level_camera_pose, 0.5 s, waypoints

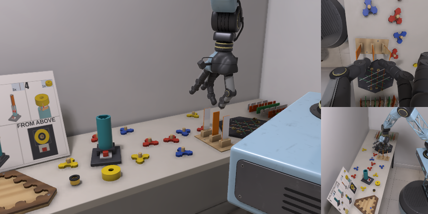R 200 264 919, -5 100 6, -48 -7 87, 17, tips 0 -22 176, 30 117 164, 0 19 178, -30 125 157. Camera 424, 0 30 96, 100 2 0
R550566480495600506452493587017t500500500i500500500m500500500r500500500

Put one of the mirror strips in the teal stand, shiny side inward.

R549575479496600506453493588006t500506501i500508493m500494500r500500501
